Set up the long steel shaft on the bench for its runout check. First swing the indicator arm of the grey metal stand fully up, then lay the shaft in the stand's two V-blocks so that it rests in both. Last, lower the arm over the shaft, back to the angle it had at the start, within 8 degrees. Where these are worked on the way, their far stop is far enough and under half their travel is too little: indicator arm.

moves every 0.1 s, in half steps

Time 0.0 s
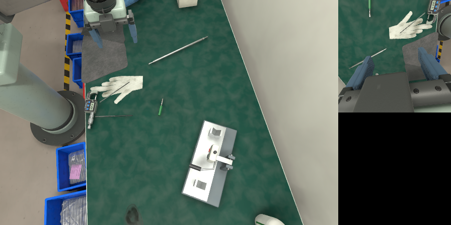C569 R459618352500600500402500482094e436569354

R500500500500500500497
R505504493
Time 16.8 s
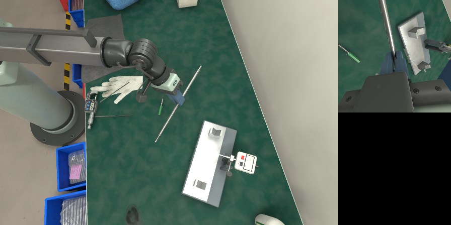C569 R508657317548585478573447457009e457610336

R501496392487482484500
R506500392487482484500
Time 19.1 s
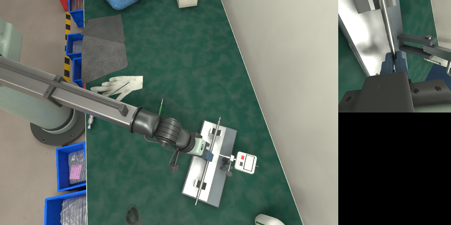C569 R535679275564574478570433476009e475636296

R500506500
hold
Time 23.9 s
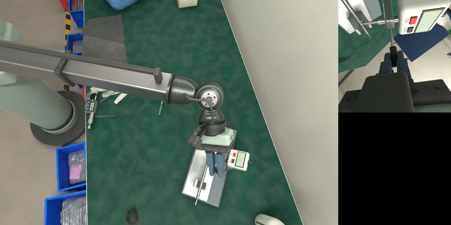C569 R533646259516559421585451480014e501613310

R474518509499520466500
R477520509501518467500
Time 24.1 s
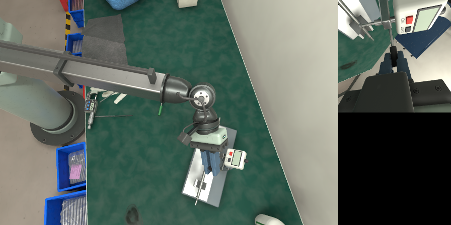C569 R530648260518556419576440475014e497617312

R477522509502516465500
R478522507505514465500
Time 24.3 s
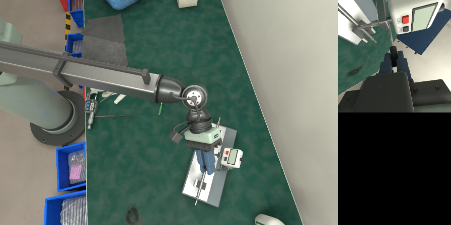C569 R527650260521554418566430471014e492620313

R481524506505514465500
R482526505505514465500
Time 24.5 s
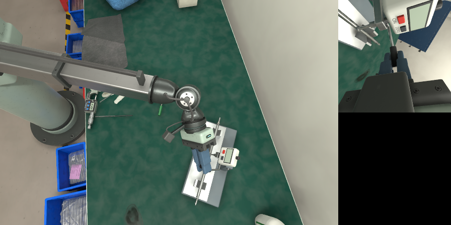C569 R525653261524552418554423467014e488623314

R484526506505512465500
R485528504506510463500
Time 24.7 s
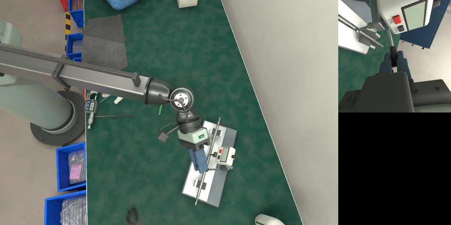C569 R523656262528549417542416465014e484627315

R488528504506510463500
R489528505509510462500
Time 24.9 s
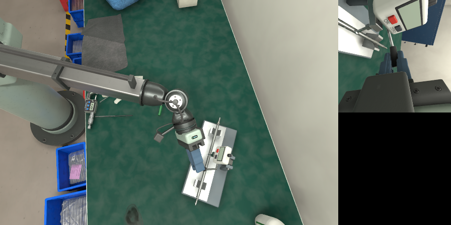C569 R522659262532546417529412462014e480631316

R492530504509508462500
R493530503509506462500
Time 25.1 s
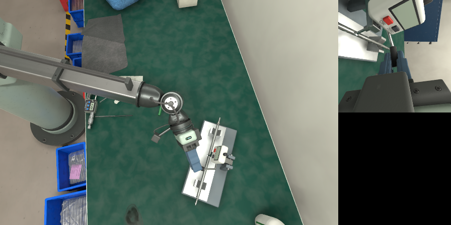C569 R521662263536544418515410459014e477635316

R496532502509504462500
R497530501509504462500
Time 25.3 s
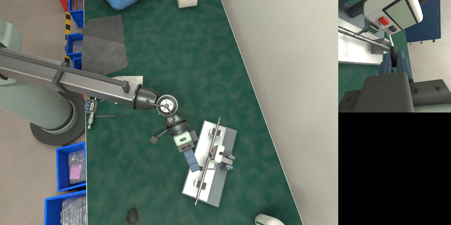C569 R520665263541540418502410457014e473640316

R499528502509502465500
R502522501508502474500
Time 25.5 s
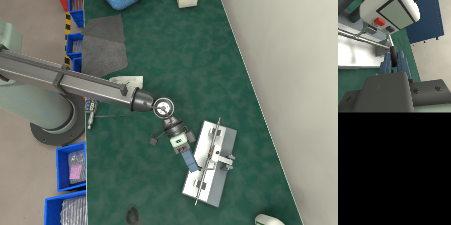C569 R520668263545537419491412454014e470644316

R502516501505502482500
R502508501502500489500
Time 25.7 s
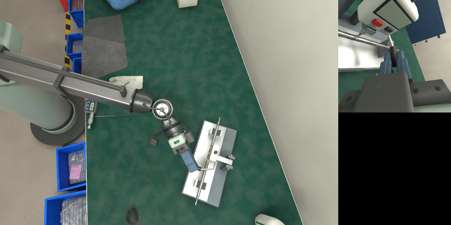C569 R520670263547535419485413453013e469647316

hold
R503500499
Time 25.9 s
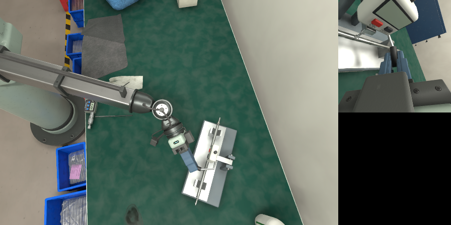C569 R520670263547536419485413453013e469648316

R503500499501500498500
hold
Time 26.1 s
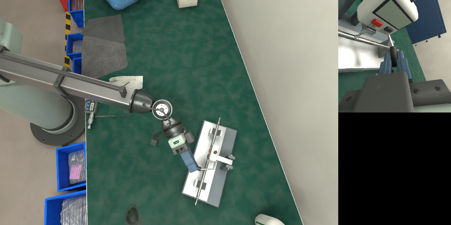C569 R520670263547536419485413453013e469648316

hold
R503500499501500498532
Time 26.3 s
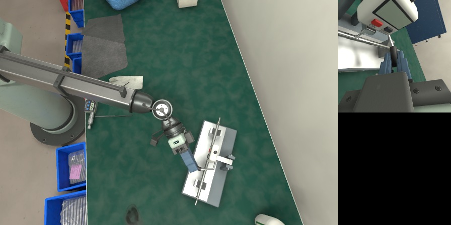C569 R520670263547536419485413453013e469648316

hold
hold
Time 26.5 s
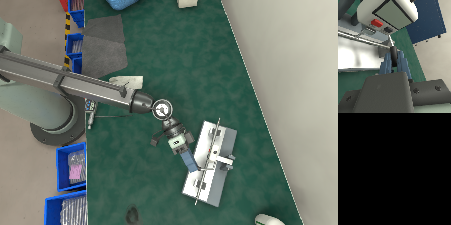C569 R520670263547536419485413453013e469648316

hold
hold
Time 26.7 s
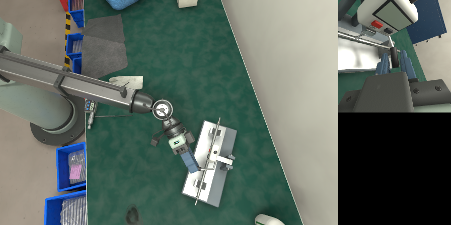C569 R520670263547536419484413452029e469648316

hold
hold
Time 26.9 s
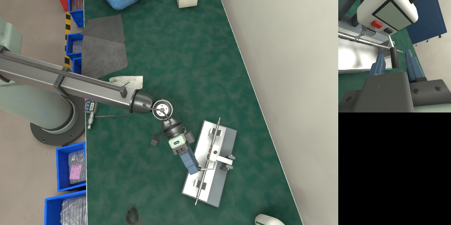C569 R520670263547536419484413452045e469648316

hold
R498498503
